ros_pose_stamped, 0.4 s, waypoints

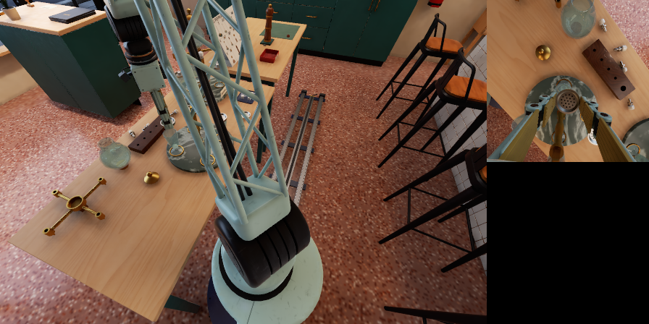R 544 -341 200, 1 -2 -100, 70 -72 2, 58. Base. Camera 8 140 727, 24 -58 -78, -93 -38 0
pose: {position: {x: 0.5437, y: -0.3413, z: 0.2000}, orientation: {x: 0.926, y: 0.377, z: -0.001, w: 0.010}}
gripper: {position: 0.0581}
base: {forward: 0.0000, left: 0.0000, turn_left: 0.000}

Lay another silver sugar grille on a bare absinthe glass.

pose: {position: {x: 0.5387, y: -0.3262, z: 0.1833}, orientation: {x: 0.926, y: 0.377, z: 0.000, w: -0.001}}
gripper: {position: 0.0525}
base: {forward: 0.0000, left: -0.0001, turn_left: 0.000}
